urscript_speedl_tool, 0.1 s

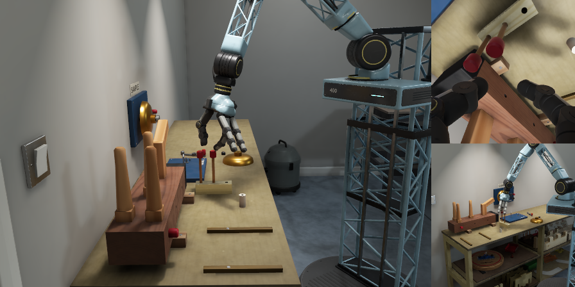R -25 345 1334, -24 97 -10, 75 12 -66, 36, tips 0 -31 175, 30 122 159, 0 28 178, -30 124 157. Camera 1411, -1 25 97, 100 2 0

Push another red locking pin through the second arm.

speedl(in_tool([0.071, -0.066, -0.045, -0.32, -0.20, 0.58]), a=5)
rq_move(195)
set_thumb([0.000, 0.000, 0.000])
set_index([0.000, 0.000, 0.000])
set_middle([0.000, 0.000, 0.000])
set_ring([0.000, 0.000, 0.000])
